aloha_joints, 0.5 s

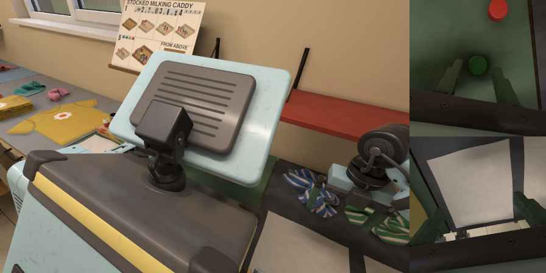R joints 158 71 -90 124 -62 109 -122, 373 -327 204, 0 0 -100, 0 -100 0, 110. L joints 111 9 -70 87 -122 91 48, 597 -31 40, 35 -15 -92, -38 -92 1, 49. Torso joints 285. Base. Camera -35 -173 607, 72 39 -57, 50 -86 5
[1.946, 0.157, -1.230, 1.511, -2.122, 1.594, 0.844, 0.45, 2.759, 1.232, -1.567, 2.162, -1.082, 1.908, -2.126, 1.00, 0.285, 0.000, 0.000, 0.000]

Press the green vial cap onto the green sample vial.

[1.930, 0.153, -1.242, 1.493, -2.137, 1.569, 0.836, 0.42, 2.759, 1.231, -1.567, 2.162, -1.082, 1.908, -2.126, 1.00, 0.285, 0.000, 0.000, 0.000]
